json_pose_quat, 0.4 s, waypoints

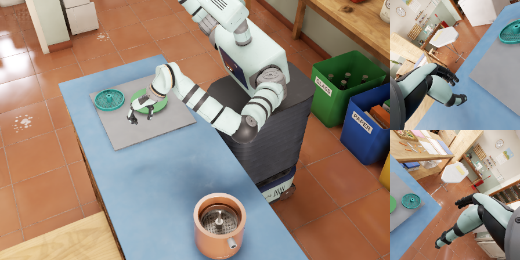R 502 -278 418, 0 0 -100, 100 0 0, 81, tips 13 -10 103, 18 89 104, 3 90 105. L 628 172 149, 0 -1 -100, -97 23 0, 33, tips 13 -17 104, 18 -62 105, 3 -62 105. Base. Camera 922 1114 1126, -32 -61 -73, -88 47 -1
{"right": {"position": [0.502, -0.278, 0.418], "rotation": [0.001, -0.707, -0.707, 0.001], "gripper": 0.081, "thumb": [0.013, -0.010, 0.103], "index": [0.018, 0.089, 0.104], "middle": [0.003, 0.090, 0.105]}, "left": {"position": [0.628, 0.172, 0.149], "rotation": [0.002, 0.619, -0.785, 0.005], "gripper": 0.033, "thumb": [0.013, -0.017, 0.104], "index": [0.018, -0.062, 0.105], "middle": [0.003, -0.062, 0.105]}, "base": [0.000, 0.000, 0.000]}

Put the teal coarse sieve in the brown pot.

{"right": {"rotation": [0.000, -0.707, -0.707, 0.000]}, "left": {"position": [0.644, 0.031, 0.131], "rotation": [0.002, 0.516, -0.857, 0.003], "thumb": [0.013, -0.016, 0.104]}}
